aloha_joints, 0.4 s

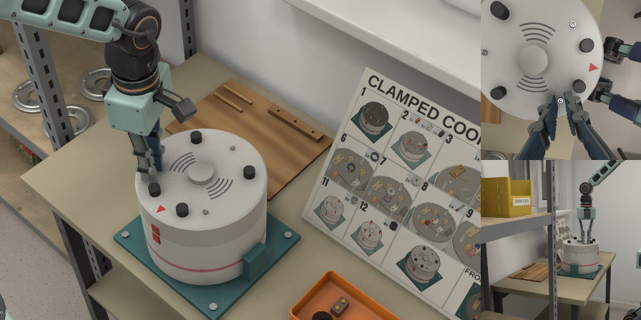R joints 12 9 19 124 -4 47 -110, 395 43 921, 0 0 -100, -86 -51 0, 15. Torso joints 288. Base. Camera 43 -602 1754, 42 51 -75, 76 -65 -2
[0.202, 0.157, 0.340, 2.170, -0.069, 0.823, -1.927, 0.11, 0.288, 0.000, 0.000, 0.000]

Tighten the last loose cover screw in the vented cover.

[0.146, 0.156, 0.279, 2.169, -0.057, 0.821, -1.444, 0.00, 0.288, 0.000, 0.000, 0.000]
